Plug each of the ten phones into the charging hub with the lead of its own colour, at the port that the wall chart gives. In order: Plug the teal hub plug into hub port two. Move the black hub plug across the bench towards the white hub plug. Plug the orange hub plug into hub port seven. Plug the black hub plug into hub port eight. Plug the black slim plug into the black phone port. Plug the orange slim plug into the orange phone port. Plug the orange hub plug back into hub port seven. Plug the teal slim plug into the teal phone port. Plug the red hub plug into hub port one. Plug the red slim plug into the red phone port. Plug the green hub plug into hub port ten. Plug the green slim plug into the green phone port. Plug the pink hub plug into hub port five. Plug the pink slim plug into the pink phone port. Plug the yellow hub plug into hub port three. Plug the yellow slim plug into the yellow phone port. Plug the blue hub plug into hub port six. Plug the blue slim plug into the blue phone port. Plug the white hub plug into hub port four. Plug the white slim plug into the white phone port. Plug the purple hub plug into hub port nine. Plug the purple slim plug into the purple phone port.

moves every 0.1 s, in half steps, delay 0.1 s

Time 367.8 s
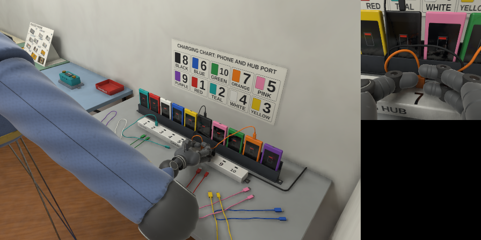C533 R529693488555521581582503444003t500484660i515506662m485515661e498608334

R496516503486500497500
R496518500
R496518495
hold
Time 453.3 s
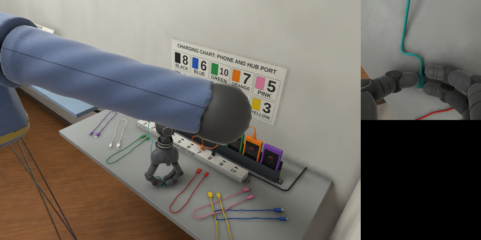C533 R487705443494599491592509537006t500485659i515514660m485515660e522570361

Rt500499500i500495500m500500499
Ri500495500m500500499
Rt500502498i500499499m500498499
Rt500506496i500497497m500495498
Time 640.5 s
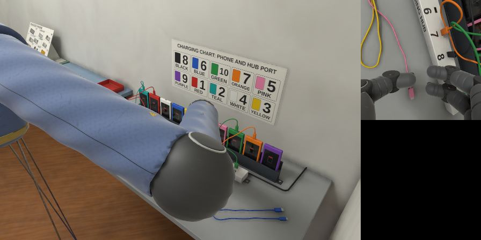C533 R525685456514591538583468546015t500481658i515518660m485518660e507569321

R539500458444480510500
R534506464455492507500e540496597
R522512473470498504500e527492567
R514510483484502500500e515492536
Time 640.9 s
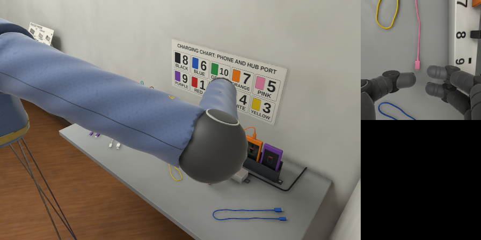C533 R533687445504600505575494566015t500481658i515518660m485518660e515570339

R502506492e506498517
hold
hold
hold
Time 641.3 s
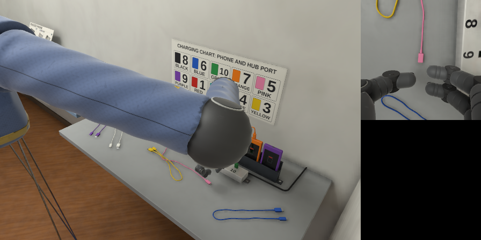C533 R535689443504600498576498565015t500481658i515518660m485518660e517568344

hold
hold
R497492501t500491500i500508500m500508500
R492488502t500483501i500517501m500517501
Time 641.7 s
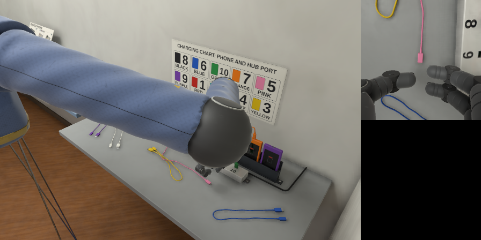C533 R535689443504600498576498565015t500481658i515518660m485518660e518568344

R475488512503506495500t500482507i500524513m500524513
R455494523506510489500t500480517i500522518m500522518
R441496532509514487500
R437496536511516488500m500505506
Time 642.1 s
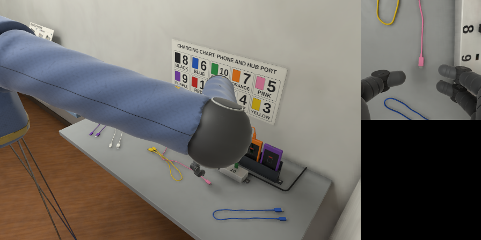C533 R531687445507600500578495562058t500461666i515542672m485542672e517569344

R436494538513516489500t500499503
R438492539513514489500
R442500539512510491500t500499500e500514512
R449516534510508494500e500516516
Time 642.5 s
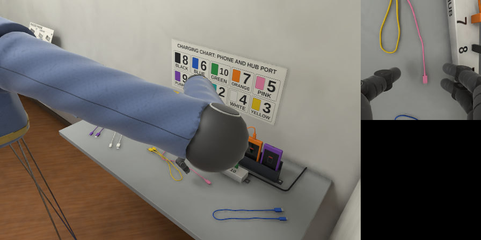C533 R519687453516598507583483552071t500453676i515547678m485547678e517572345

R465528522
R481534510
R492526502
R496514500
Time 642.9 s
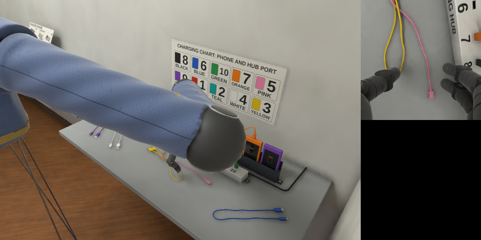C533 R512692458519598510585478548072t500452677i515547678m485547678e517576349

R496504500
R497500501
hold
hold
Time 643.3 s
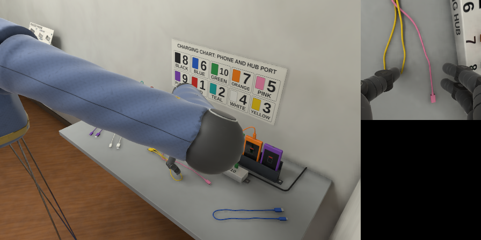C533 R511694458519598510585478549072t500452677i515547678m485547678e517577349

R497504501
R496512500
R496518498
R498518499
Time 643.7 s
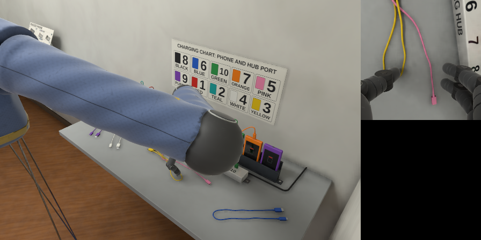C533 R511697458519598510585478548072t500452677i515547678m485547678e517578349

R498514495
R500510491
R505504482
R508502473501500498500
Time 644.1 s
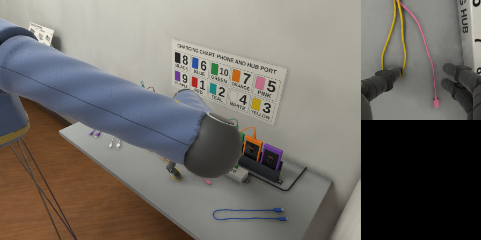C533 R512699457519598510585479548071t500453676i515547678m485547678e516579348

R513502464
R516502459t500498500
R518502455t500497501
R516502454t500496501
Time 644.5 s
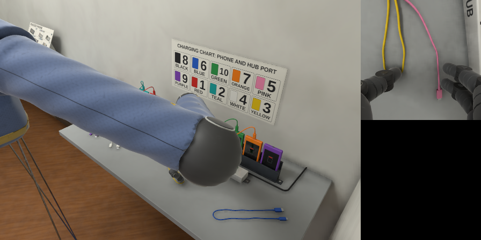C533 R515699450518598511585479548070t500454676i515547678m485547678e514577342

R516502454
R516502454t500496501e487478457
R515504451t500496501
R514504453
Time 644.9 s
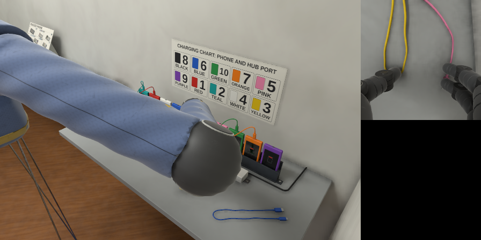C533 R519699441518598511585479548071t500453676i515547678m485547678e512573333

R515504451t500495501
R514504453
R514504453
R513504452
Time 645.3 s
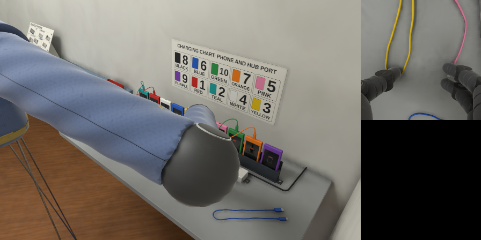C533 R522699432518598511585479548071t500453677i515547678m485547678e509569325

R514504450
R511504451t500495500
R511504451
R511504451
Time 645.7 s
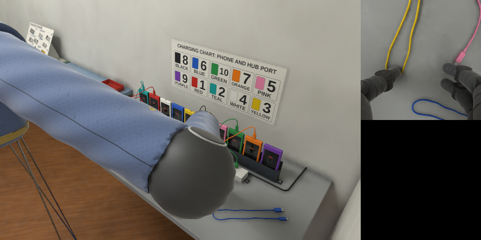C533 R525699423518598511585479548072t500453676i515547678m485547678e506566317

R511504451t500495501
R513504452
R513502452
R509498455
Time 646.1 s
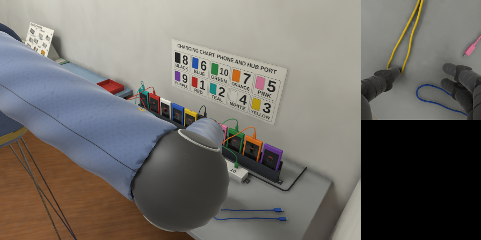C533 R528699414518598511585479548073t500452676i515547678m485547678e503562310

R506482469
R501466487
R496456498t500499500
R496462500
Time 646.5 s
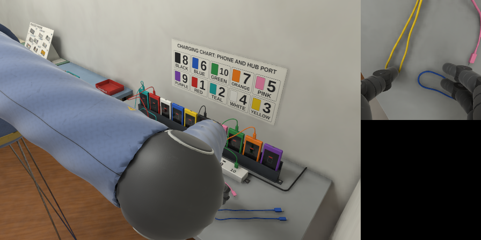C533 R530695409519598511585478548076t500448677i515547678m485547678e500558305

R497476501t500501500
hold
Rt500502500
hold
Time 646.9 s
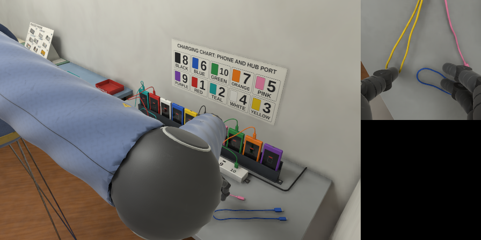C533 R530691409519597511585478548075t500449677i515547678m485547678e499556304

Rt500502499
R496496500t500502499
hold
hold
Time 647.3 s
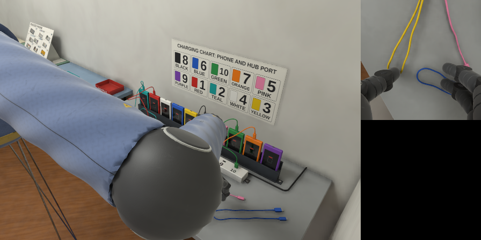C533 R530691409519597511585478548072t500452676i515547678m485547678e499556304

hold
hold
hold
hold
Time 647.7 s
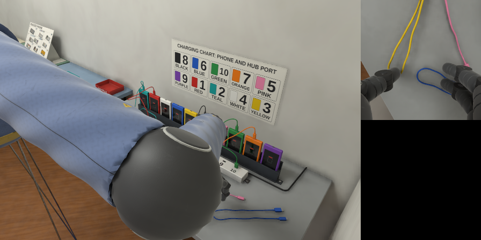C533 R530691409519597511585478548072t500453676i515547678m485547678e499556304

hold
hold
hold
R498506504t500499500
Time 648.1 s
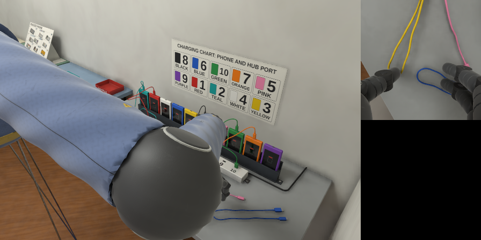C533 R530691409519597511585478548072t500453676i515547678m485547678e499556304

R497514505t500499501
R497520505
R497522505
R496524507
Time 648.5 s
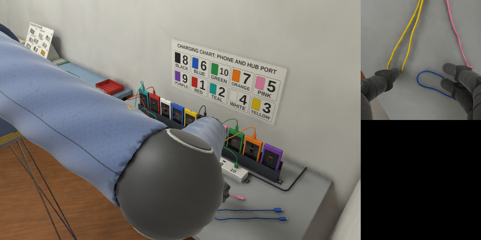C533 R530695409519598511585478548073t500452677i515547678m485547678e500558305

R497522505
R503514495
R507506483
R512502475t500499500
